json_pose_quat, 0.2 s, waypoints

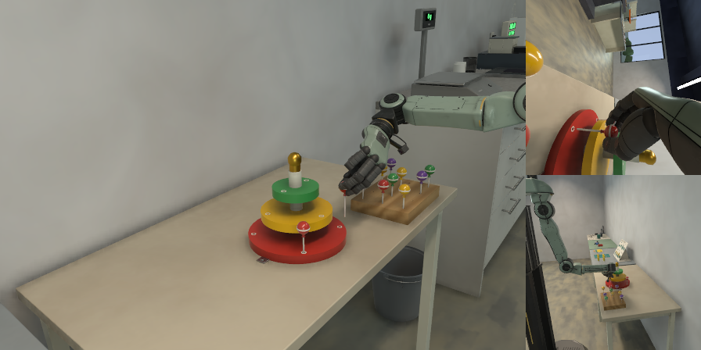R 474 308 133, 36 65 -67, -81 58 13, 20, tips 20 36 148, 31 75 150, 8 75 150, -14 52 68. Camera -224 1068 547, 76 -55 -35, -60 -80 -6
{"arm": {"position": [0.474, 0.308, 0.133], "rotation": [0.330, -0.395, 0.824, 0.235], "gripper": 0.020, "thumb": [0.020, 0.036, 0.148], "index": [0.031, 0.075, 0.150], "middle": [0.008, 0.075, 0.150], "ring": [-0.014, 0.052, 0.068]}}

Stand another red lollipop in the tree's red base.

{"arm": {"position": [0.475, 0.318, 0.123], "rotation": [0.328, -0.402, 0.821, 0.238], "gripper": 0.005, "thumb": [0.021, 0.050, 0.145], "index": [0.030, 0.070, 0.148], "middle": [0.008, 0.068, 0.147]}}
